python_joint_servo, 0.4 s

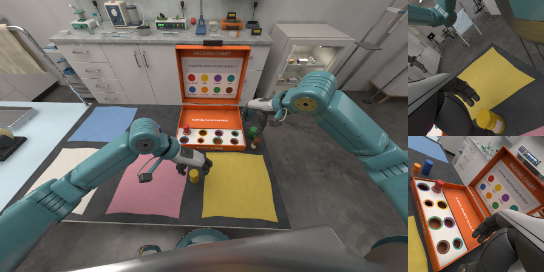R joints 44 52 -29 128 52 -86 30, 470 -230 152, 0 0 -100, 94 34 0, 53, tips 15 13 124, 21 81 126, 4 81 125. L joints 50 25 -58 119 65 -79 -19, 350 -3 74, 0 0 -100, 7 100 0, 57, tips 15 -11 124, 21 -83 126, 4 -83 125. Torso joints 276. Base. Head -8 52. Camera 155 -10 524, 61 -9 -79, -14 -99 0
right.servo_j([0.763, 0.901, -0.506, 2.234, 0.900, -1.500, 0.527])
right.gripper.move(0.053)
right.move_thumb(0.015, 0.013, 0.124)
right.move_index(0.021, 0.081, 0.126)
right.move_middle(0.004, 0.081, 0.125)
left.servo_j([0.877, 0.430, -1.007, 2.071, 1.140, -1.378, -0.337])
left.gripper.move(0.057)
left.move_thumb(0.015, -0.011, 0.124)
left.move_index(0.021, -0.083, 0.126)
left.move_middle(0.004, -0.083, 0.125)
torso.move(0.276)
base.move(0.000, 0.000, 0.000)
head.move(-0.139, 0.907)

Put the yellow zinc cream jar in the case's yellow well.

right.gripper.move(0.054)
right.move_thumb(0.015, 0.012, 0.124)
right.move_index(0.021, 0.082, 0.126)
left.servo_j([0.852, 0.436, -1.028, 2.047, 1.114, -1.350, -0.367])
left.move_thumb(0.015, -0.010, 0.124)
